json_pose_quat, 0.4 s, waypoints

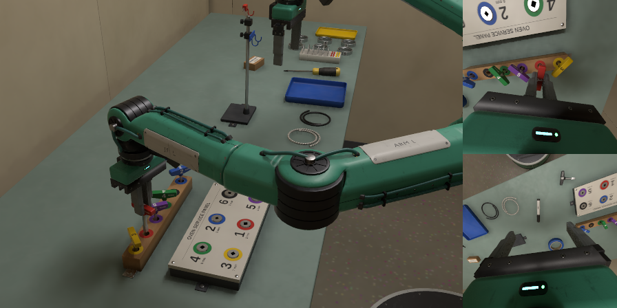R 578 25 326, 0 0 -100, 0 100 0, 110. L 726 461 110, 0 0 -100, 18 98 0, 12. Camera 207 1140 760, 36 -77 -53, -91 -42 0
{"right": {"position": [0.578, 0.025, 0.326], "rotation": [0.001, -0.001, -1.000, 0.001], "gripper": 0.110}, "left": {"position": [0.726, 0.461, 0.110], "rotation": [0.001, -0.090, -0.996, 0.001], "gripper": 0.012}}

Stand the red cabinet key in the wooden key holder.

{"right": {"rotation": [0.001, -0.001, -1.000, 0.000]}, "left": {"position": [0.726, 0.461, 0.086], "gripper": 0.000}}
